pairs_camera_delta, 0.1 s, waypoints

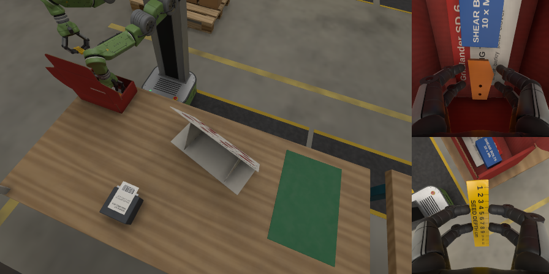R -688 -469 1077, 12 69 71, -74 54 -40, 26, tips 19 -22 130, 18 20 129, -18 21 130, -18 -21 130. L -501 -235 1090, -4 45 89, 36 -83 43, 56, tips 19 36 146, 18 -36 146, -18 -36 146, -18 36 146. Base. Camera 1716, 4 -45 -89

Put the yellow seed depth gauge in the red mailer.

R: position x=+0 y=+0 z=+0 grip=-14 thumb thumb_x=+0 thumb_y=+1 thumb_z=+0 index index_x=+0 index_y=-3 index_z=-1 middle middle_x=+0 middle_y=-6 middle_z=-2 ring ring_x=+0 ring_y=+6 ring_z=-2 | L: position x=+3 y=-22 z=-39 grip=+1 thumb thumb_x=+0 thumb_y=+0 thumb_z=+0 index index_x=+0 index_y=+0 index_z=+0 middle middle_x=+0 middle_y=+0 middle_z=+0 ring ring_x=+0 ring_y=+0 ring_z=+0 | base forward=+0 left=+0 turn_left=+0.0
